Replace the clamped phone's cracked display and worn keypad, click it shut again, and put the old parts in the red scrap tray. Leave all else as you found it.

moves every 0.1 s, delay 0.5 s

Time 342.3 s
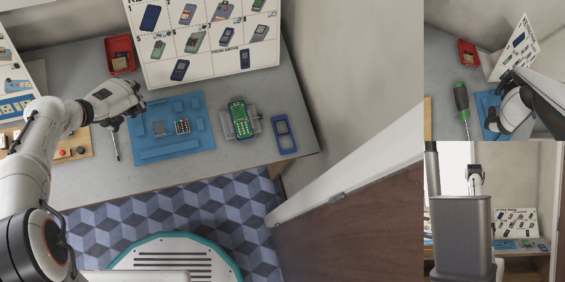C573 R437750341520598494559492580021t524537655i524596657m509562605r486557594l470556584e437619243

R520508493503518503500
R515510495503518503500
R509512496503516503500
R505511498503514503500
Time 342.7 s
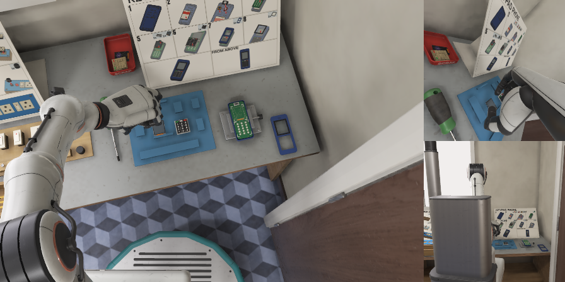C573 R448751337513599495579493561021t524537655i524596657m509562605r486557594l470556584e440619243

R502510498502512502500
R501506499502509502500
R501503499501505501500
R501500499
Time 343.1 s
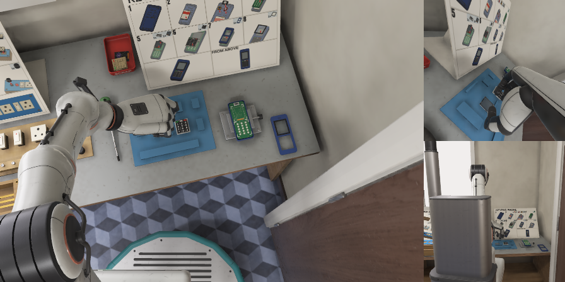C573 R456755334505600498593496536021t524537655i524596657m509562605r486557594l470556584e442620246

hold
hold
hold
R503494499
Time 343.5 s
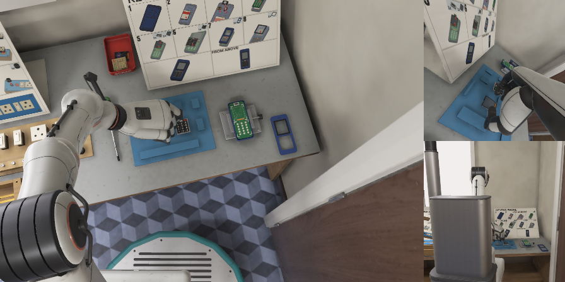C573 R456759334502600501598498521021t524537655i524596657m509562605r486557594l470556584e441622250

R507489500
R518490501
R528494502500499500500
R533498502
R532500502
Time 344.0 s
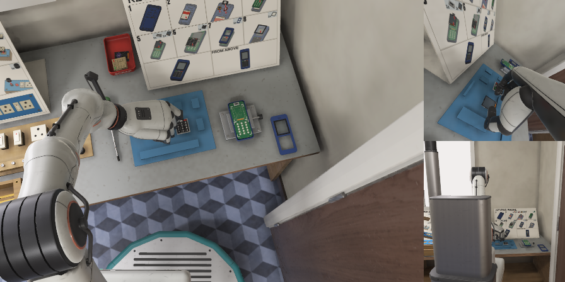C573 R456759334502600500598498520021t524537655i524596657m509562605r486557594l470556584e441623250

R524505501
R515508501500499499500
R506506500
hold
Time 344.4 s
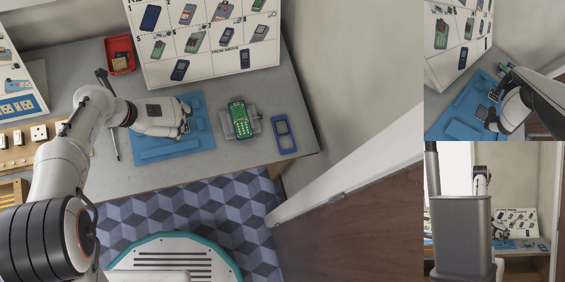C573 R465756335502600500598498521021t524537655i524596657m509562605r486557594l470556584e444621248

R500499499501500500500
hold
hold
R500504499
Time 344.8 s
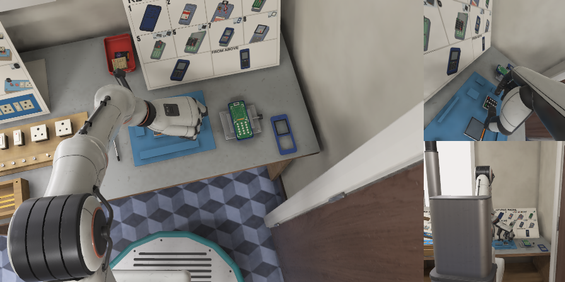C573 R474758336502600500598498522021t524537655i524596657m509562605r486557594l470556584e448622250

R500508499
R500510499
R500507499
R500503499
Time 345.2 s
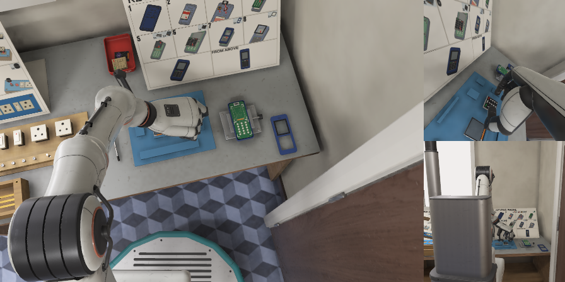C573 R474758336502600501598498522021t524537655i524596657m509562605r486557594l470556584e448622250

hold
hold
Rt500505500i501495500
hold
